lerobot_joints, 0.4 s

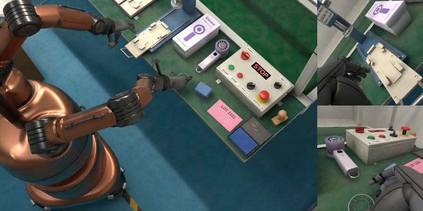R joints 25 51 20 110 28 -47 6, 605 -222 37, 56 36 -74, 56 -83 2, 39, tips 13 4 105, 13 75 106, 5 37 63, -8 34 56. L joints -52 47 -45 113 33 0 -14, 518 45 110, 0 0 -100, -100 0 0, 81, tips 13 10 103, 18 -89 104, 3 -89 105, -11 -90 102. Torso joints 54. Camera 112 -803 1513, 21 34 -92, 77 -64 -6
{"right_j1.pos": 25.3, "right_j2.pos": 50.9, "right_j3.pos": 20.2, "right_j4.pos": 109.9, "right_j5.pos": 27.6, "right_j6.pos": -47.3, "right_j7.pos": 6.3, "right_grip.pos": 49, "right_thumb_x.pos": 12.8, "right_thumb_y.pos": 3.9, "right_thumb_z.pos": 104.7, "right_index_x.pos": 12.7, "right_index_y.pos": 75.1, "right_index_z.pos": 105.8, "right_middle_x.pos": 5.2, "right_middle_y.pos": 36.6, "right_middle_z.pos": 62.9, "right_ring_x.pos": -8.4, "right_ring_y.pos": 33.9, "right_ring_z.pos": 56.0, "left_j1.pos": -52.1, "left_j2.pos": 47.0, "left_j3.pos": -44.7, "left_j4.pos": 113.3, "left_j5.pos": 33.2, "left_j6.pos": 0.3, "left_j7.pos": -13.6, "left_grip.pos": 100, "left_thumb_x.pos": 12.6, "left_thumb_y.pos": 10.3, "left_thumb_z.pos": 103.3, "left_index_x.pos": 17.8, "left_index_y.pos": -89.0, "left_index_z.pos": 104.3, "left_middle_x.pos": 3.4, "left_middle_y.pos": -89.5, "left_middle_z.pos": 105.3, "left_ring_x.pos": -10.6, "left_ring_y.pos": -90.1, "left_ring_z.pos": 102.1, "t1.pos": 53.8}

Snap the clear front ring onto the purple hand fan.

{"right_j1.pos": 25.4, "right_j2.pos": 51.9, "right_j3.pos": 20.1, "right_j4.pos": 109.6, "right_j5.pos": 26.8, "right_j6.pos": -47.9, "right_j7.pos": 6.8, "right_grip.pos": 49, "right_thumb_x.pos": 12.9, "right_thumb_y.pos": 3.7, "right_thumb_z.pos": 104.8, "right_index_x.pos": 12.6, "right_index_y.pos": 75.5, "right_index_z.pos": 105.8, "right_middle_x.pos": 5.2, "right_middle_y.pos": 36.6, "right_middle_z.pos": 63.0, "right_ring_x.pos": -8.4, "right_ring_y.pos": 33.9, "right_ring_z.pos": 55.1, "left_j1.pos": -52.1, "left_j2.pos": 47.0, "left_j3.pos": -44.7, "left_j4.pos": 113.3, "left_j5.pos": 33.2, "left_j6.pos": 0.3, "left_j7.pos": -13.6, "left_grip.pos": 100, "left_thumb_x.pos": 12.6, "left_thumb_y.pos": 10.3, "left_thumb_z.pos": 103.3, "left_index_x.pos": 17.8, "left_index_y.pos": -89.0, "left_index_z.pos": 104.3, "left_middle_x.pos": 3.4, "left_middle_y.pos": -89.5, "left_middle_z.pos": 105.3, "left_ring_x.pos": -10.6, "left_ring_y.pos": -90.1, "left_ring_z.pos": 102.1, "t1.pos": 53.8}
